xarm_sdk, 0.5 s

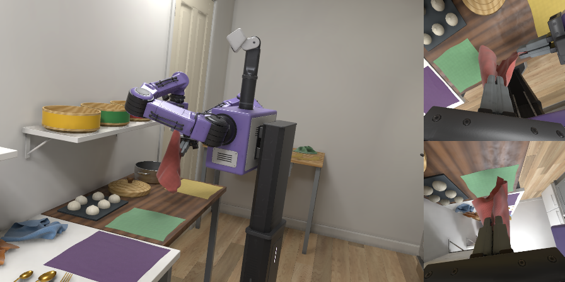R 360 -32 1049, -14 80 -59, -98 -17 0, 6. L 357 55 1172, 0 0 -100, -52 -86 0, 2. Base. Camera -567 1549 1457, 43 -88 -18, -88 -45 11
right.set_servo_cartesian([359.9, -32.1, 1048.9, -179.8, 54.2, -79.8])
right.set_gripper_position(57)
left.set_servo_cartesian([357.3, 54.5, 1172.2, 179.9, 0.1, -31.0])
left.set_gripper_position(16)
base.move(0.0, 0.0, 0.0)

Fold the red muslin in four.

right.set_servo_cartesian([366.5, -48.8, 1055.8, -180.2, 44.5, -80.2])
right.set_gripper_position(50)
left.set_servo_cartesian([356.6, 58.6, 1157.4, 179.9, 0.1, -10.9])
left.set_gripper_position(9)
